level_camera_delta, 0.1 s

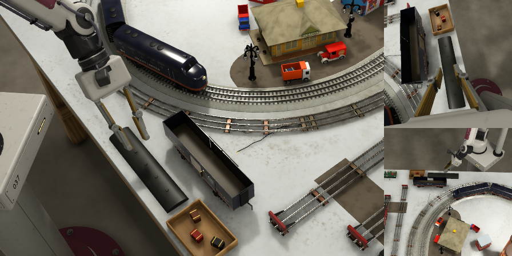R -229 891 708, 31 84 -45, -82 0 -57, 32. Camera 983, -9 77 63, 99 11 0

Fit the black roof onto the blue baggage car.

R503516494500500500539
